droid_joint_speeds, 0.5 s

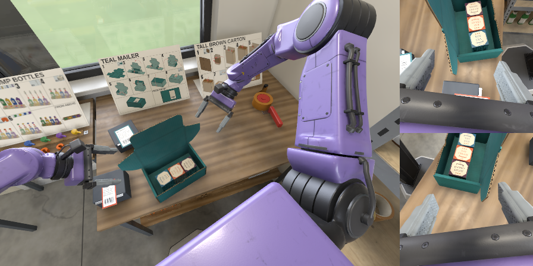R joints 135 31 -8 94 44 -77 48, 461 -298 212, -13 70 -71, 92 36 18, 94. L joints 107 53 61 113 -38 -48 120, 454 71 236, -2 -67 -74, -95 24 -19, 94. Torso joints 836. Base. Head -32 54. Camera 112 -39 742, 49 -31 -81, -53 -85 0

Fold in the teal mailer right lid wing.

[-0.55, -0.04, 0.37, -0.74, 0.35, -0.30, 0.70, 0.00, -0.18, -0.31, 0.00, -0.20, 0.09, 0.36, 0.09, 0.00, 0.000, 0.000, 0.000, 0.000, 0.00, 0.00]
